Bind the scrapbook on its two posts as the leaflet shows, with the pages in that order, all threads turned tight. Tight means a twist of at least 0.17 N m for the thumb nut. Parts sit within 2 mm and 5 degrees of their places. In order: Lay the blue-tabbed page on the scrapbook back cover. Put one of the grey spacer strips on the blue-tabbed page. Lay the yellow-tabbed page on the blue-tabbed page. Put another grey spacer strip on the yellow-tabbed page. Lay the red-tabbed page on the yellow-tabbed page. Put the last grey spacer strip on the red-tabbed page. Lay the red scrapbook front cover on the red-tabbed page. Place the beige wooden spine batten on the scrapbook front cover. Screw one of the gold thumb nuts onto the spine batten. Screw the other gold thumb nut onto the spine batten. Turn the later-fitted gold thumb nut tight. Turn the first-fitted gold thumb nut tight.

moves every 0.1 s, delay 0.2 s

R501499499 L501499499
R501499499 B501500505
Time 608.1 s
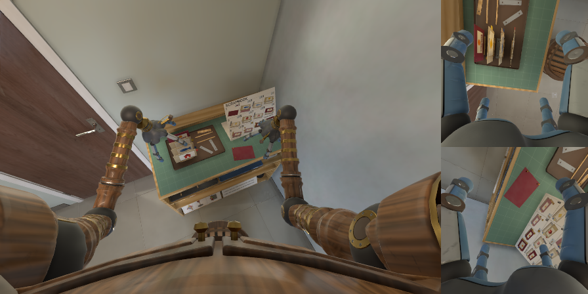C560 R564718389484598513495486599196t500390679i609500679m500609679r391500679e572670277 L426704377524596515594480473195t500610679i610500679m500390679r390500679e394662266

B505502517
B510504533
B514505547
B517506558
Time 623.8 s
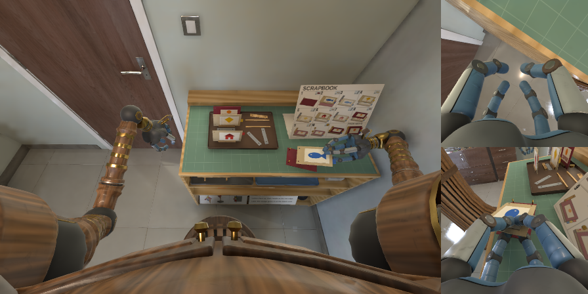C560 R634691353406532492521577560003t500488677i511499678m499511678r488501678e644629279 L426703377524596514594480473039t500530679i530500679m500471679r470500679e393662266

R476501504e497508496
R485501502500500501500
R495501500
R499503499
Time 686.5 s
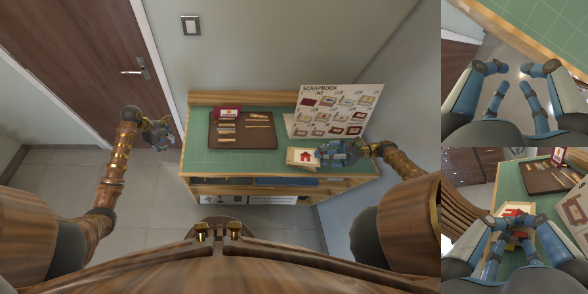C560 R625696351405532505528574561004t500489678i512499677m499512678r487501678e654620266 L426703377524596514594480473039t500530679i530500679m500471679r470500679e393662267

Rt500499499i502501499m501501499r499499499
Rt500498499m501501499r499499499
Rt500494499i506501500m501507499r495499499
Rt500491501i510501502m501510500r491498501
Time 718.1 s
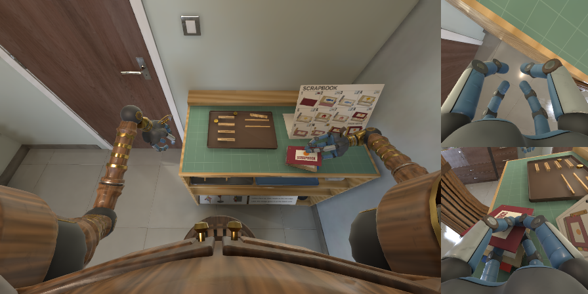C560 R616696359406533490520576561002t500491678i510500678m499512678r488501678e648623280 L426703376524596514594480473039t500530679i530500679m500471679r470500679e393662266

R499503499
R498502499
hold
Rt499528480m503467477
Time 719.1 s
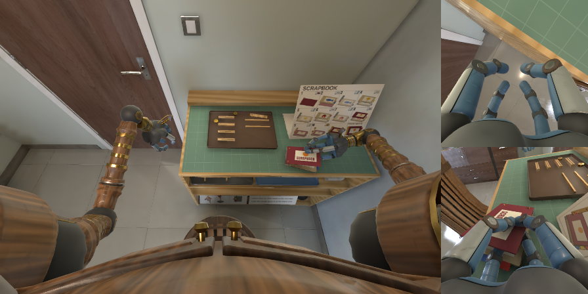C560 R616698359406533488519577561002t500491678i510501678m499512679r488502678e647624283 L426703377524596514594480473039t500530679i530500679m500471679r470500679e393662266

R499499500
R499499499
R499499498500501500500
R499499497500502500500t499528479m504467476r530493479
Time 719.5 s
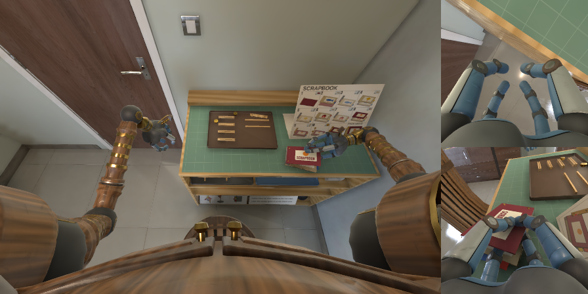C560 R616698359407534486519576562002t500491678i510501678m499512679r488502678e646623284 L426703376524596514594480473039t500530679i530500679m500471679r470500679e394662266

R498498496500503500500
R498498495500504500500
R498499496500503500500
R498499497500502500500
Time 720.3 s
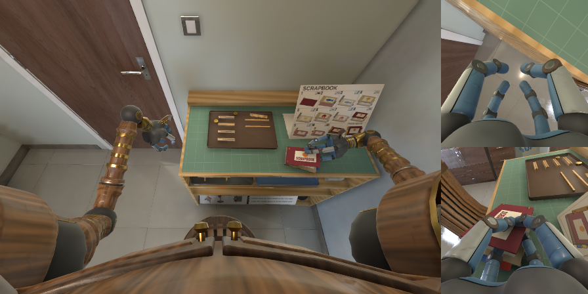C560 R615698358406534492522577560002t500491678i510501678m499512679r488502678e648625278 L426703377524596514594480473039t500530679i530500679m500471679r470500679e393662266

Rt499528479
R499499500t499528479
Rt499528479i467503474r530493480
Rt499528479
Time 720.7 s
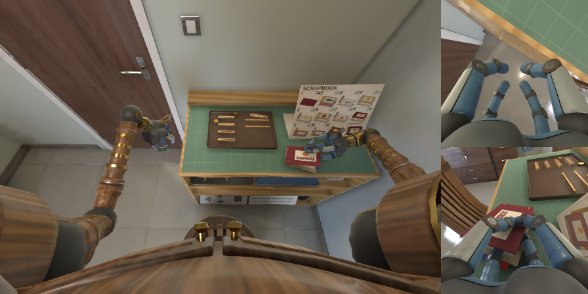C560 R615698359406533489521577561002t500491678i510501678m499512679r488502678e647624280 L426703376524596514594480474039t500530679i530500679m500471679r470500679e394662266

Rt499522485i474503481m503474483r523496486
Rt500508495i491501494m501491495r508498495
Rt500499500i501500500m500501500r499500500
Rt500499500
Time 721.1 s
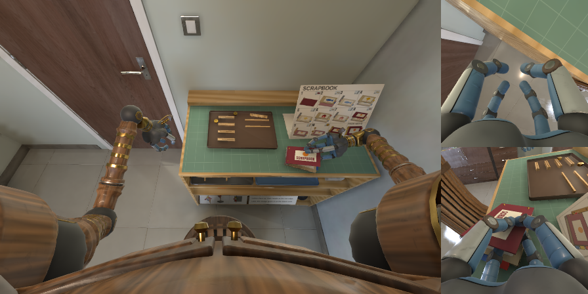C560 R616698359406533490521577561003t500491678i511501678m499513679r488502679e647624281 L426703377524596514594480473039t500530679i530500679m500471679r470500679e394662266

Rt500499499i501500499m500501499r499499499
Rt500499499i501501499m501502499r498499499
Rt500494499i505501499m501505499r495499499
Rt500488500i511500500m501510500r489498500
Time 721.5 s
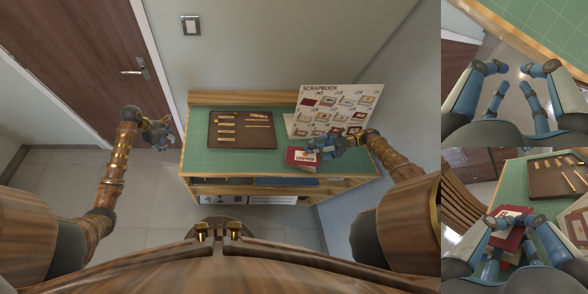C560 R616698359406533490521577561008t500488679i513500678m499515679r486502679e647624281 L426703376524596514594480473039t500530679i530500679m500471679r470500679e394662266

Rm501508500
Rt500495501i506499501m500504501r494498501
hold
Rm500499500r501499500
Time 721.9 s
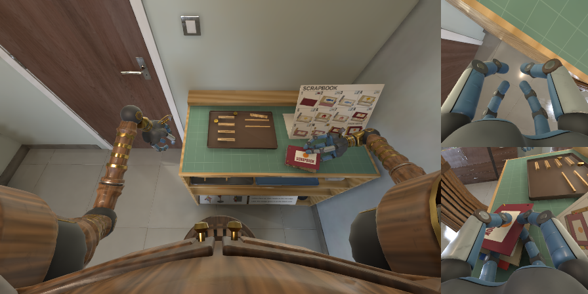C560 R616698359406533490521577561027t500477678i523500678m500523678r476501678e647624281 L426703376524596514594480473039t500530679i530500679m500471679r470500679e394662266

R499498499
Ri499500500r501500500
R499497499
R499496499
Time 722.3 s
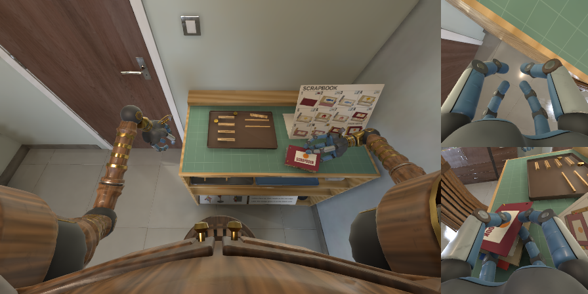C560 R616698359406533490521577561027t500477679i523500679m500523679r475500679e647624281 L426703376524596514594480473039t500530679i530500679m500471679r470500679e394662266

R500496498
R505496497499500497500
R510497496499500493500
R513498495498500492500e509487499
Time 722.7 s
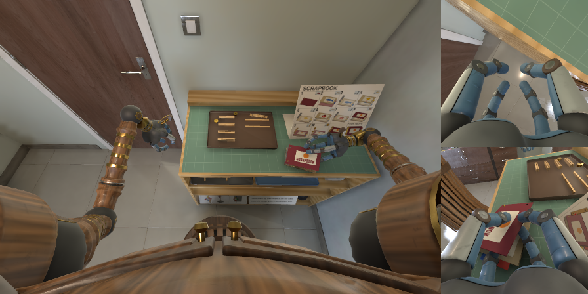C560 R616697358407534489521577561027t500477679i523500679m500523679r475500679e649623279 L426703376524596514594480473039t500530679i530500679m500471679r470500679e394662266

R513499495498499493500e507488502
R512500495499500494500e506492502
R512501495499500494500e505492501
R513500495498500494500
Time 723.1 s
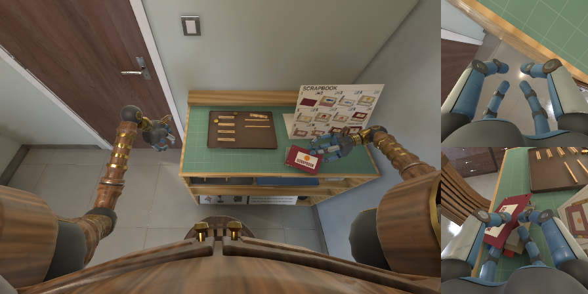C560 R622697357411544488529576559027t500477679i523500679m500523679r475500679e652618278 L426703377524596514594480473039t500530679i530500679m500471679r470500679e393662266

R513501495498500494500
R515501495499500494500
R517500494499500495500
R519500493498500495500r501500500
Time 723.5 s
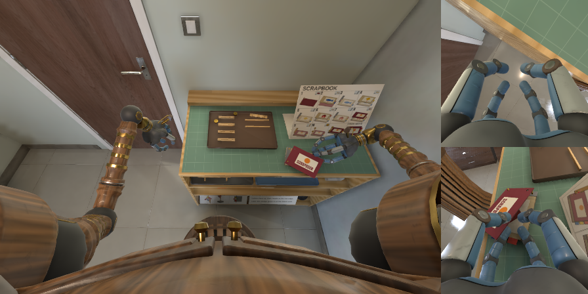C560 R628699355415551487536574557027t500477679i523500679m500523679r475500679e654615277 L426703377524596514594480473039t500530679i530500679m500471679r470500679e394662266

R519498493498500494500r502500500
R516489494498500493500e510484497
R512478495498500492500e514477492
R509471496498500492500e514475490
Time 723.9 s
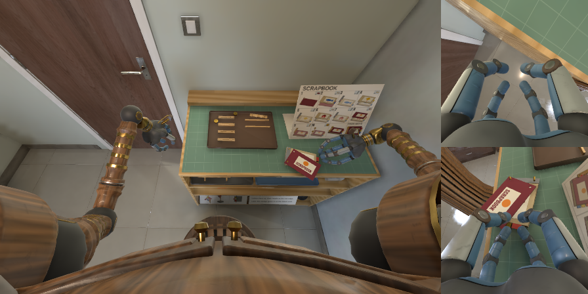C560 R637699352419557486542573555027t500477679i523500678m500523679r477500679e657611276 L426703376524596514594480473039t500530679i530500679m500471679r470500679e393662266

R506471497498500492500e513475491
R503482498e507486496
R500493499
hold
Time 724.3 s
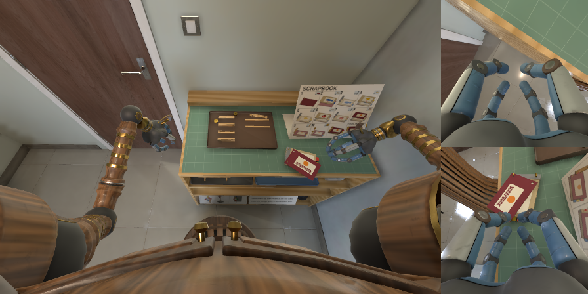C560 R641688352427566484550569553027t500477679i523500679m500523679r477500679e663601271 L426703377524596514594480473039t500530679i530500679m500471679r470500679e393662267

hold
R490499497500502494500t500497500i503500500m500503500r497500500
R482499495500505489500t500492500i509500500m500508500r491500500
R479498493500507488500t500487500i514500500m500514500r486500500
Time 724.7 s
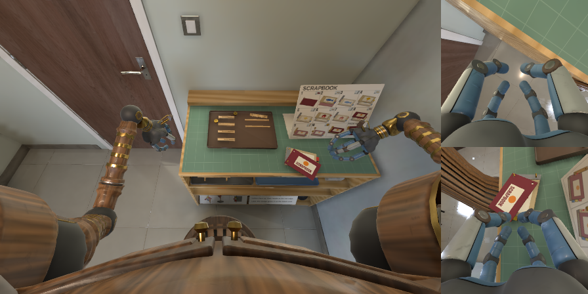C560 R641688351427567484551568552027t500477679i523500678m500523679r477500679e663600268 L426703376524596514594480474039t500530679i530500679m500471679r470500679e393662266

R480499494499507488500t500484500i517500500m500517500r483500500
R482499496499507488500t500483500i518500500m500518500r482500500
R483500496500507488500t500483500i519500501m500519501r481500500e506483488
R484499496500507487500t500483500i519500501m500519501r481500500e506480490
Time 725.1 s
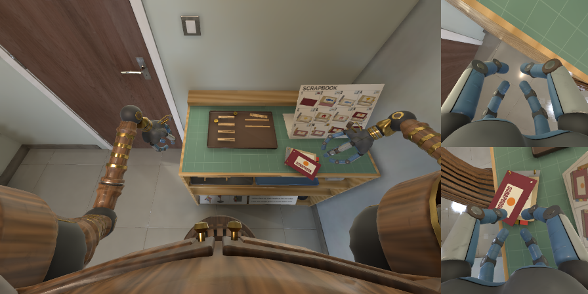C560 R633688350440579489568558546058t500461679i538500678m500538678r462500679e667594259 L426703377524596514594480473039t500530679i530500679m500471679r470500679e393662267

R484499495500507487500t500483500i519500500m500519500r481500500e505482494
R484499495500507488500t500483500i518500500m500518500r482500500e505481497
R484499495500507488500t500483500i518500500m500518500r482500500
R483499496500507488500t500482500i518500500m500518500r482500500
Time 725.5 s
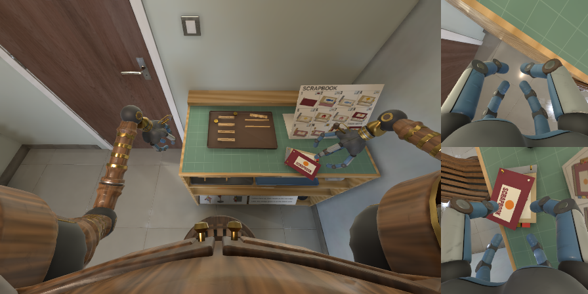C560 R626689348456590495582543537103t500439679i561500679m500561679r439500679e669585256 L426703377524596514594480473039t500530679i530500679m500471679r470500679e393662267

R483499496500507488500t500482500i518500500m500518500r482500500
R484500496499507488500t500485500i516500500m500516500r484500500
R483500496499507488500
R482500495499506487500m500505499
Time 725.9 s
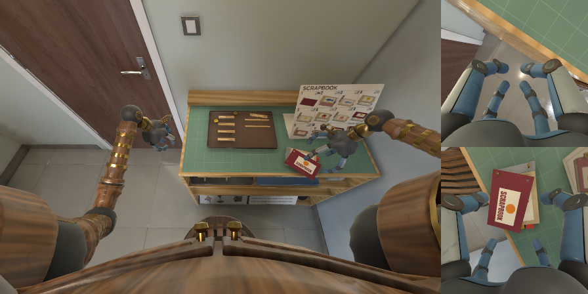C560 R620689347473596498593527527148t500416679i583500679m500583680r417500679e670578259 L426703377524596514594480473039t500530679i530500679m500471679r470500679e393662267

R481500495500506487500
R479500495500507488500e496493527
R480500495499506489500
R487499497500504493500
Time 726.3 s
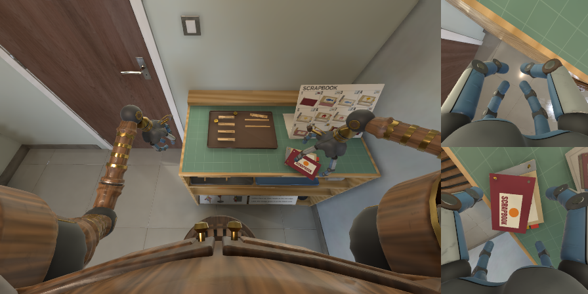C560 R613690345492600499598508517161t500410679i590500679m500590679r410500679e670574269 L426703377524596514594480474039t500530679i530500679m500471679r470500679e393662267

hold
hold
hold
hold
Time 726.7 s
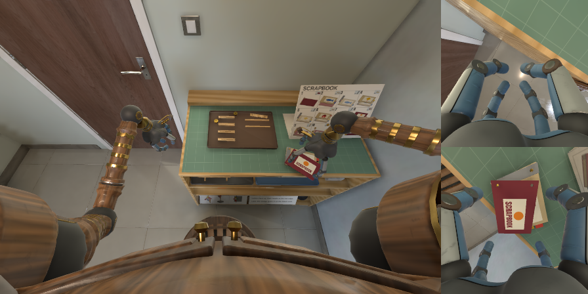C560 R610690344500600499599500512162t500410679i590500679m500591679r410500679e669574272 L426703376524596514594480473039t500530679i530500679m500471679r470500679e394662266

hold
R499510499
R499521499
R499523499501500501500
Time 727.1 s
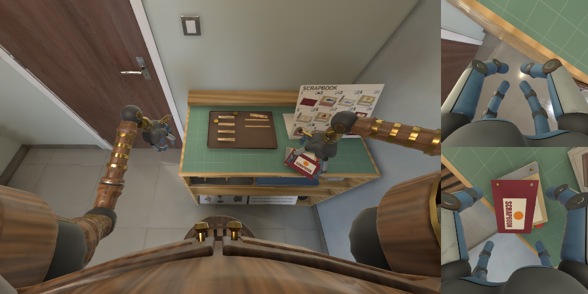C560 R610691345500600499599500512162t500410679i590500679m500591679r410500679e669575273 L426703377524596514594480473039t500530679i530500679m500471679r470500679e394662267

R499520499e497513503
R500516499
R499511499
R499506499
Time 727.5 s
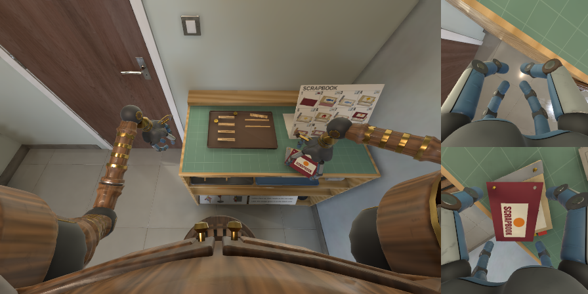C560 R609701345499600499599501512162t500410679i590500679m500591679r410500679e667581273 L426703377524596514594480473039t500530679i530500679m500471679r470500679e393662266

hold
R499499499
hold
Rt500504499i499500499m500497500r502500499
Rt500509499i493500499m500491500r507500499
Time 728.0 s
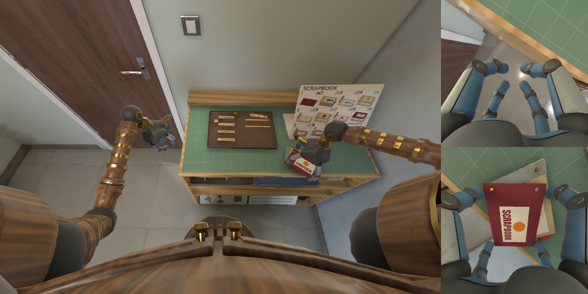C560 R610704345499600500599501512161t500410679i590500679m500590679r410500679e667583273 L426703377524596514594480473039t500530679i530500679m500471679r470500679e394662266

Rt500512500i489500500m500487500r512500500
Ri488500500m500487500r513500500
Rt500505500i494500500m500494500r506500500
Rt500492500i499500500m500494500r500500501
Rt500495500i495500500r505501500
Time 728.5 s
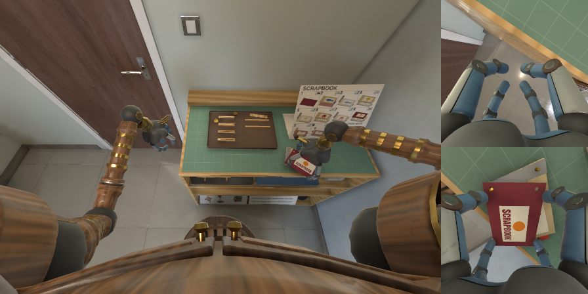C560 R610703345499600500599501512140t500421679i581500679m500580678r419499679e667583273 L426703377524596514594480473039t500530679i530500679m500471679r470500679e394662267

Rt500499500i491500500m500491500r509501500
hold
hold
hold
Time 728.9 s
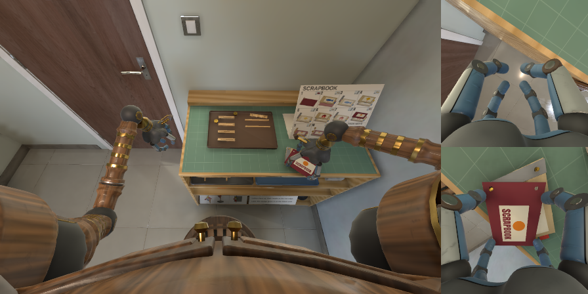C560 R610703345499600500599501512142t500417679i578501679m502578678r419498679e667583273 L426703377524596514594480473039t500530679i530500679m500471679r470500679e394662266

hold
hold
R498498499501500498500
R497497499503500497500
R498497499504500497500
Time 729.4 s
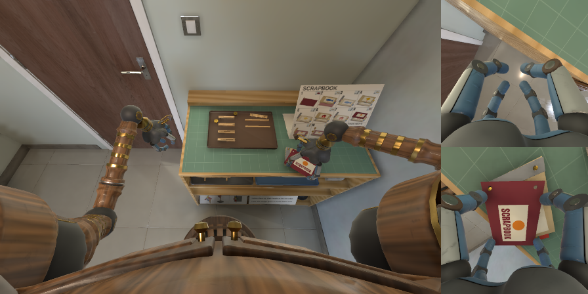C560 R609703345500600500599500512140t500418679i577501679m502578678r420498679e667583274 L426703377524596514594480473039t500530679i530500679m500471679r470500679e394662267

R498497499504500497500
R498497498504500497500
R498497498504500497500
R498497498503500497500
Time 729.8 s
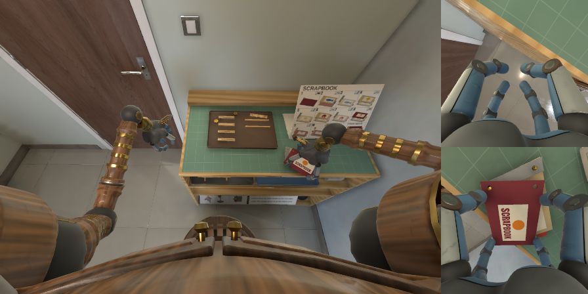C560 R609702345505600506599495511140t500417679i576501679m503577679r420498679e668583272 L426703377524596514594480473039t500530679i530500679m500471679r470500679e394662267

R499497498503500497500
R499497498504500497500
R498497498504500497500e500499501
hold
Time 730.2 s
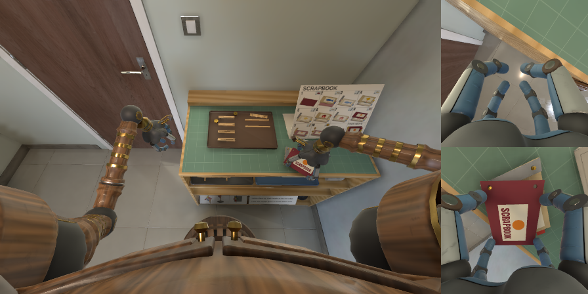C560 R609701344509599511599490511140t500417679i576501679m503577679r420498679e668584270 L426703377524596514594480473039t500530679i530500679m500471679r470500679e394662266

hold
R499499499
hold
hold
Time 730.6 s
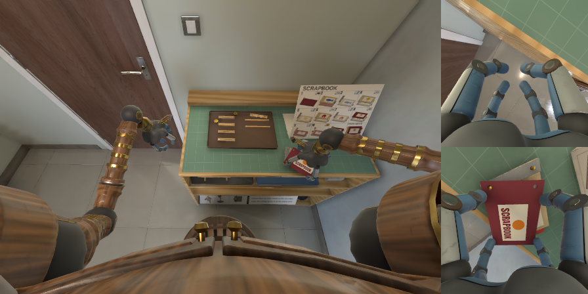C560 R609701344510599513599489511140t500417679i576501679m503577679r420498679e668583270 L426703377524596514594480473039t500530679i530500679m500471679r470500679e394662267

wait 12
R499499501500497499500
R499498502501495499500
R500498503501493500500
R500499505500491500500
R500499506500490500500
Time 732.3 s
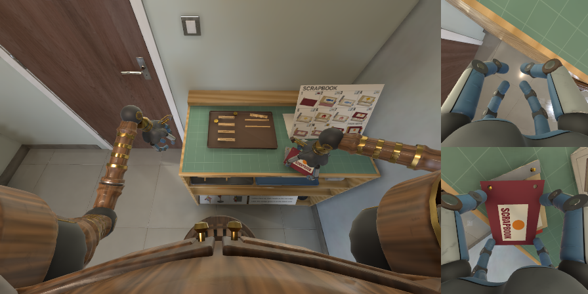C560 R609701345510598514598488516140t500418679i576501679m503577679r420498679e668582271 L426703377524596514594480473039t500530679i530500679m500471679r470500679e394662266

R499499506500490500500
R499499505500491500500
R499499505500491500500
R499499505500492500500
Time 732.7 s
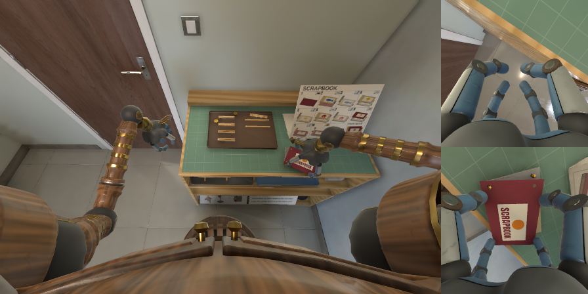C560 R609701348507599515595488530138t500419679i575501679m503576679r420497679e668579274 L426703377524596514594480473039t500530679i530500679m500471679r470500679e394662266

R499499504500493500500
R499499503500494499500e499493509
R499499502500495499500
R499499501500497500500
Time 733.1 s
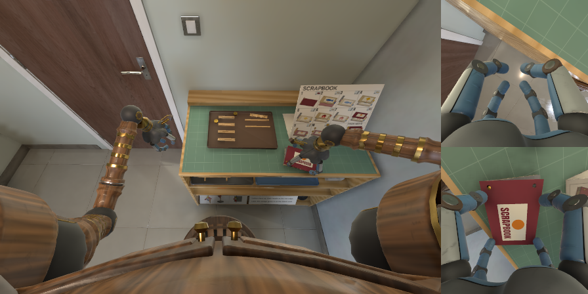C560 R609701351506599516590488541138t500419679i575501679m504576679r420497679e667576277 L426703377524596514594480473039t500530679i530500679m500471679r470500679e394662266

hold
hold
hold
R499499500499500500500
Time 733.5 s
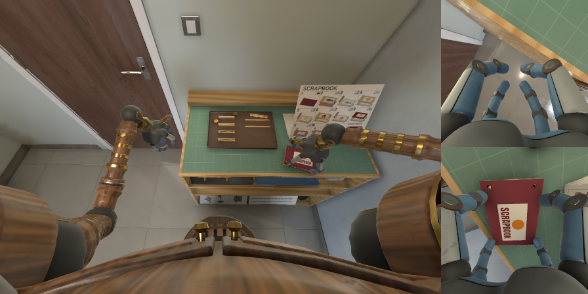C560 R609701351505599516589488544138t500419679i574501679m504576679r420497679e667576278 L426703377524596514594480473039t500530679i530500679m500471679r470500679e394662266

R500500501498500500500
R500500501497500501500
R499501500497500501500
R499501500496500501500
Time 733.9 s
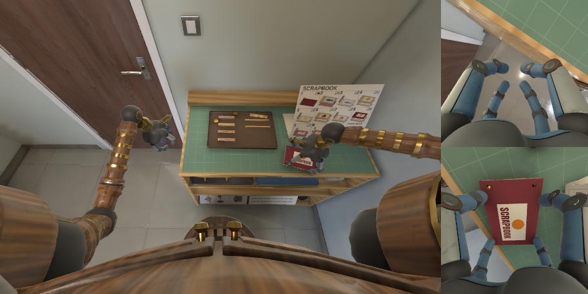C560 R609701352504599513589490545137t500419679i574501679m504575679r420497679e667575279 L426703377524596514594480473039t500530679i530500679m500471679r470500679e394662266

R500501500496500501500
R500501501496500501500
R500501501496500501500
R500501501496500501500
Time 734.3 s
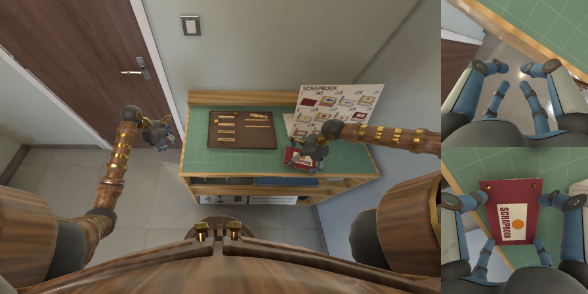C560 R609702352502600507589495545137t500419679i574501679m504575679r420497679e666574282 L426703377524596514594480473039t500530679i530500679m500471679r470500679e394662266

R499500500496500501500
R499500500496500501500
Re497498509
hold
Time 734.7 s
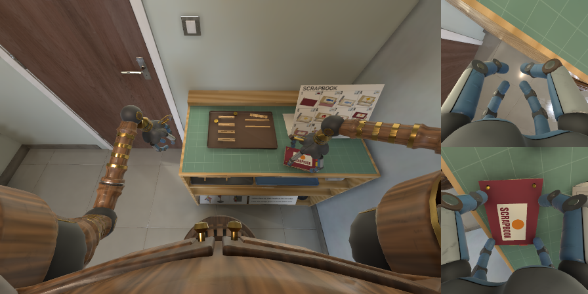C560 R609703352500600501589499545137t500419679i573501679m504575678r420497679e665574285 L426703377524596514594480473039t500530679i530500679m500471679r470500679e394662266

hold
hold
Rt500498501i503499501m496500501r504503501
Rt500494501i510499501m496508501r496503501
Rt500492500i515499500m496514500r491503500
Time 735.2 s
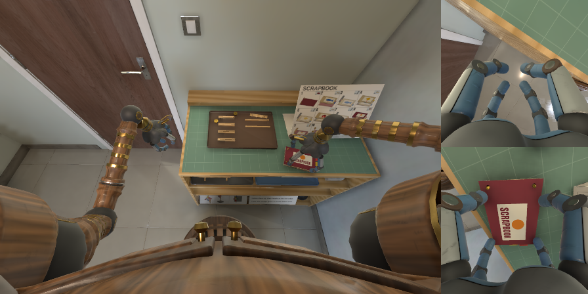C560 R609703353500600501589500545137t500419679i574501679m504576679r420497679e665573286 L426703377524596514594480473039t500530679i530500679m500471679r470500679e394662266

Rt500493499i514499499m497513499r490502499
Ri508500499m499509499
Rt500499500m500503500r497500500
hold
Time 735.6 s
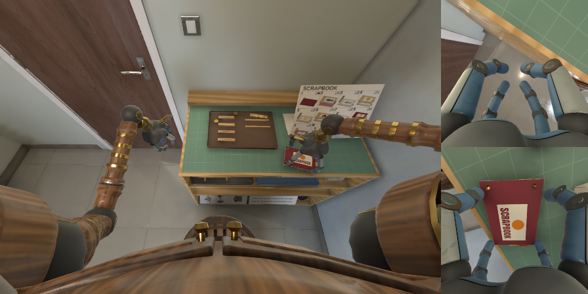C560 R609703352500600500589500545160t500410679i589500679m500589679r411500679e665573286 L426703376524596514594480473039t500530679i530500679m500471679r470500679e394662266

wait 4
R500498499
R500492499
R499484499
R499477499
R498473499e501482500
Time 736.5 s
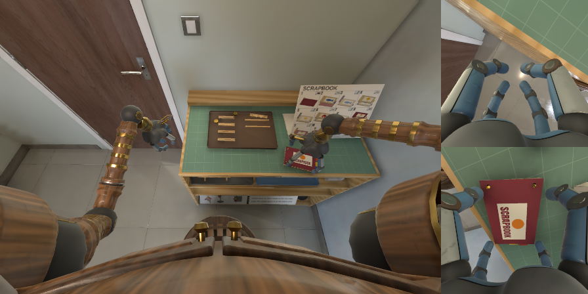C560 R609701352500600500589500545161t500410679i590500679m500590679r410500679e665571286 L426703376524596514594480473039t500530679i530500679m500471679r470500679e394662266

R499471499e501478500
R499473499
R500484499
R499495499
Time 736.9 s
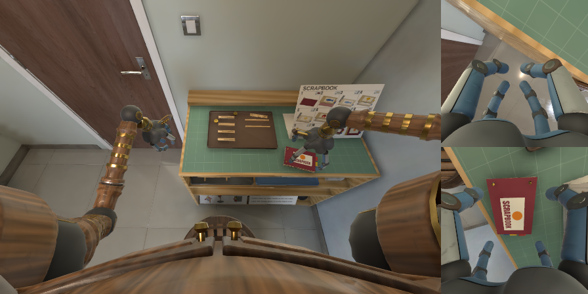C560 R609689352500600501589499545161t500410679i590500679m500590679r410500679e666563284 L426704377524596514594480473039t500530679i530500679m500471679r470500679e394662266

hold
hold
R487500508500503500500t500505500i497500500m500497500r503500500
R474502519500506500500t500510500i491500500m500492500r508500500
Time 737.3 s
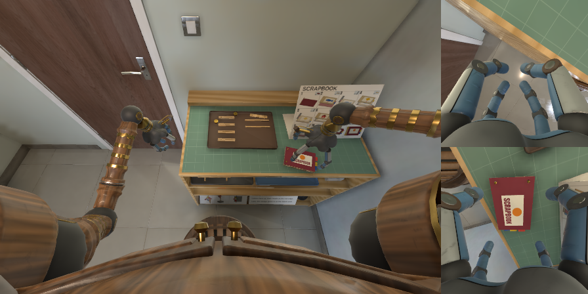C560 R609687352500600500589500545161t500410679i590500679m500590679r410500679e666562284 L426704377524596514594480473039t500530679i530500679m500471679r470500679e394662266

R466504530500510500500t500512500i487500500m500488500r512500500e482517541
R462505537500514500500i487500500m500488500r512500500e477518547
R461504542500516500500i487500500m500488500r512500500e474519547
R463504543500517500500t500503500i488500500m500488500r512500500
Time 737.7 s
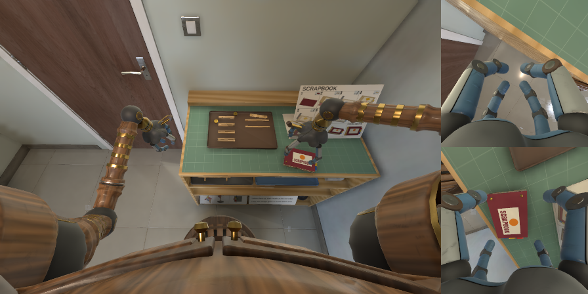C560 R598688363500600500594500534140t500421679i580500679m500581679r419500679e659568299 L426703377524596514594480474039t500530679i530500679m500471679r470500679e393662267

R465503545501518500500t500504500i495500500m500489500r511500500
R467504546501518500500t500507500i495500500m500495500r505500500e467519541
R469504548501517500500t500509500m500496500r504500500e464514541
R470503549501516500500t500502500i493500500m500494500r506500500
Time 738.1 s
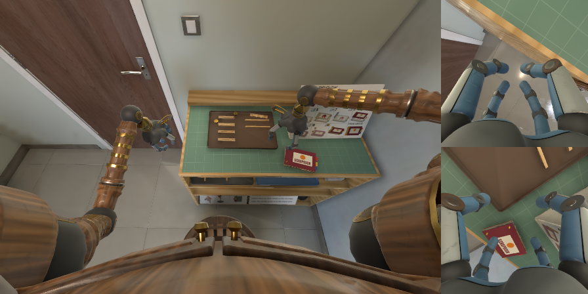C560 R582690382500600499600500508122t500426679i568500679m500567679r433500679e647577317 L426703376524596514594480473039t500530679i530500679m500471679r470500679e394662266

R471503550501513500500t500511499i480500497m500479497r521500497
R474503550501509499500t500503500i499500500m500501500r500501500e457512535
R476502550501505499500t500502500i505500501m500506501r494500501e455509533
R479501550m500510501r490500501e454509530
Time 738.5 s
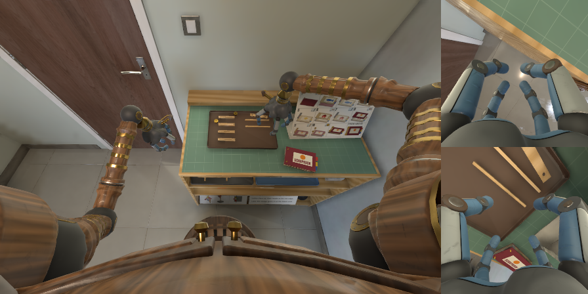C560 R569692404500600498599500485099t500436679i555500677m500555678r445500678e629583333 L426703376524596514594480474039t500530679i530500679m500471679r470500679e394662266

R485501542e460509523
R490500532502499500500e468507517
R496499518r499500500
hold
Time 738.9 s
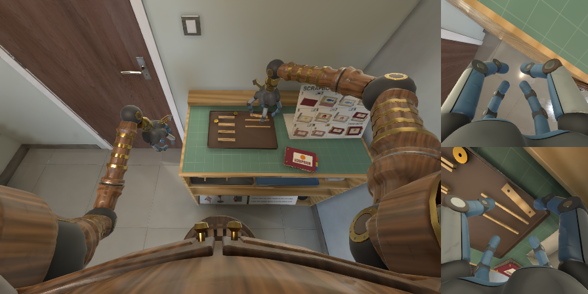C560 R561693424500600498598500482109t500435679i564500679m500564679r436500679e612586343 L426703376524596514594480474039t500530679i530500679m500471679r470500679e394662265

hold
hold
hold
hold
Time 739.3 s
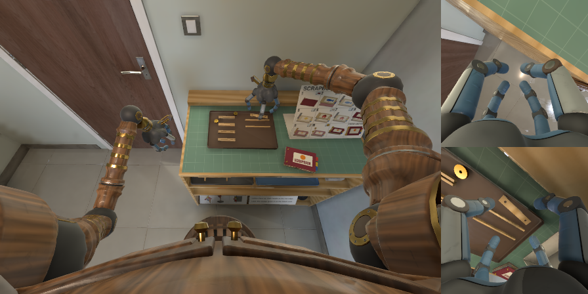C560 R560693427500600499598500483110t500435679i564500679m500564679r436500679e611586344 L426703376524596514594480473039t500530679i530500679m500471679r470500679e394662266

R500500499
R501500499
hold
hold
hold
